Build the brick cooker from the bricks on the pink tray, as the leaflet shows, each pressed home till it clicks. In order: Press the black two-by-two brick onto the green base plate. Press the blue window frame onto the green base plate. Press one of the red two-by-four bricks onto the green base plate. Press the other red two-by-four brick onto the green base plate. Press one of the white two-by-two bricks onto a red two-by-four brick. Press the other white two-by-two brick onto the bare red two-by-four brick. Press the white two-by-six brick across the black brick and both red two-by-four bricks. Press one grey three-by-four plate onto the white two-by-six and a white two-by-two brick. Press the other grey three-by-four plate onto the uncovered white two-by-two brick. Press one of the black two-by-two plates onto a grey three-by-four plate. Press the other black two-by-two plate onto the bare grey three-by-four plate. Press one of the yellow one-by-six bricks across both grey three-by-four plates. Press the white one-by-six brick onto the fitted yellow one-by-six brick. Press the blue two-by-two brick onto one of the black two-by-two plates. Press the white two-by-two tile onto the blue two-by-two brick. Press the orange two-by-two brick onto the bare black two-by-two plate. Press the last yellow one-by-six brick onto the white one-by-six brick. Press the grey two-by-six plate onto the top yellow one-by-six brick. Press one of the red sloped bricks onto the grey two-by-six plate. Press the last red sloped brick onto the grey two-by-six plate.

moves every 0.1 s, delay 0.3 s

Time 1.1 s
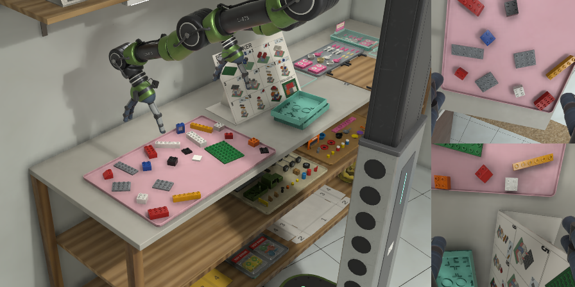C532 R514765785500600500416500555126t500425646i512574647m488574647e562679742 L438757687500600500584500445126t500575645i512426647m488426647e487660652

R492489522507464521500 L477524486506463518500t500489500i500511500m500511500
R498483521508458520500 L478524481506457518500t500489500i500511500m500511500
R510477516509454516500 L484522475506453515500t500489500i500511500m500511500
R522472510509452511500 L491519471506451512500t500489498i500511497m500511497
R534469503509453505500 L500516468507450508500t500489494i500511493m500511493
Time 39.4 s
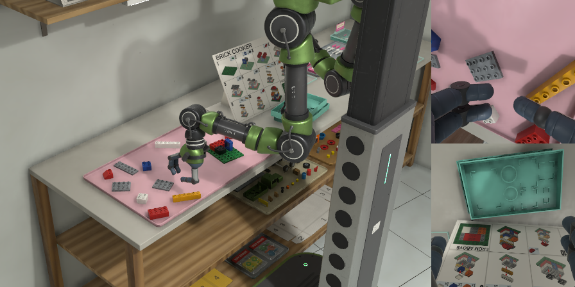C532 R582763823500600500439500420126t500425646i512574647m488574647e612743742 L466799666458590513562539431020t500519629i512482631m488482631e559744640

L475509453491519475500
L481509465495514480500
L487509476497510486500
L493506487
hold
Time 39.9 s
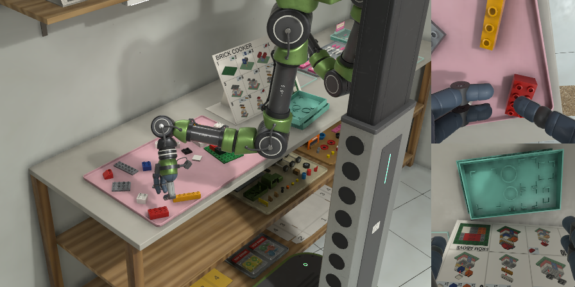C532 R582763823500600500439500420126t500425646i512574647m488574647e612743742 L455803644488599500540505408020t500519629i512482631m488482631e540745645

hold
L500500499
hold
hold
hold
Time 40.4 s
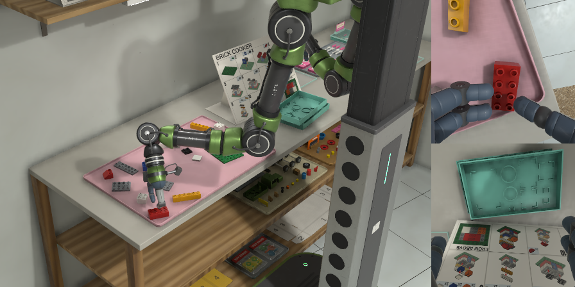C532 R582763823500600500439500420126t500425646i512574647m488574647e612743742 L452805638501600498532498405020t500519629i512482631m488482631e532744646

L501504499
L500509499
L500513499
L500513499
L501511499
L501508500
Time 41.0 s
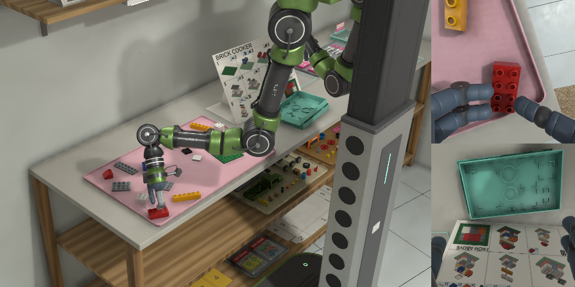C532 R582763823500600500439500420126t500425646i512574647m488574647e612743742 L452807638500600498532498405020t500519629i512482631m488482631e531744646

hold
L501502500
hold
Lt500496500i500504500m500504500
Lt500495500i500505500m500505500
